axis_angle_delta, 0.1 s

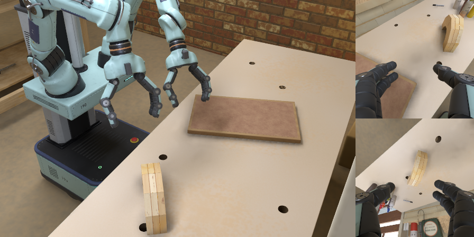R 720 -421 276, 32 -17 -93, 51 86 1, 97, tips 0 -61 177, 15 58 178, -15 58 178. L 714 -124 173, 53 -37 -76, -57 -82 -1, 90, tips 0 58 177, 15 -54 178, -15 -54 178. Camera 1344 -1070 900, -48 66 -58, 81 58 -1

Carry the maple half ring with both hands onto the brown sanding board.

right position: 1.3 -0.3 -1.1; rotation: -0.28 -0.53 -0.80 3.7; thumb: 0.0 0.1 0.0; index: 0.0 0.1 0.0; middle: 0.0 0.1 0.0
left position: 0.7 -5.1 -1.3; rotation: -0.57 -0.72 -0.38 7.9; gripper: 9.8; thumb: 0.0 0.4 0.0; index: 0.0 -0.5 0.0; middle: 0.0 -0.5 0.0
